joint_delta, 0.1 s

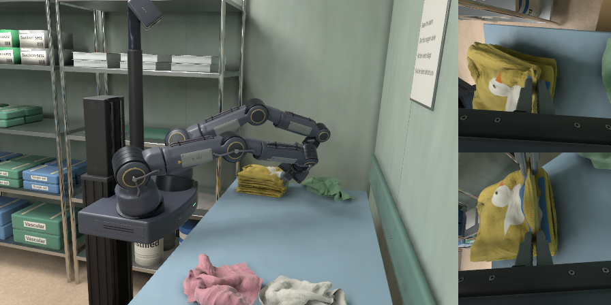R joints -35 92 -13 18 47 84 -49, 491 307 925, -44 63 -64, 82 -1 -57, 5. L joints 7 61 -38 42 -1 104 62, 493 436 927, -57 0 -82, 82 -1 -57, 6. Torso joints 512. Base. Camera 664 -1243 1409, -25 94 -24, 96 27 3

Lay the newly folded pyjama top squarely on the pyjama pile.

R500501500499500501501519 L501501500498500502500518
